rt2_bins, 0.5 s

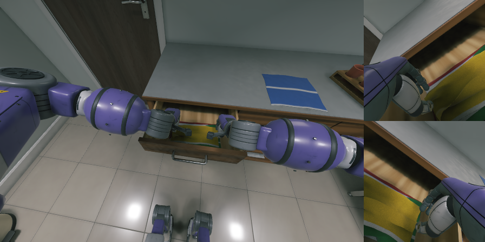R 459 -116 751, 4 0 -100, 100 -1 4, 23, tips 15 28 124, 21 65 125, 4 66 125, -13 66 121. L 461 80 751, 4 0 -100, -100 1 -4, 23, tips 15 -28 124, 21 -65 126, 3 -66 125, -13 -66 121. Base. Head 8 56. Camera 177 10 1226, 55 8 -83, 14 -99 0

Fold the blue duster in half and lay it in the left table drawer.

0 133 128 132 128 134 128 194 128 128 128 128 128 128 128 128 128 128 128 128 132 128 132 128 133 128 195 128 128 128 128 128 128 128 128 128 128 128 128 128 128 128 128 128
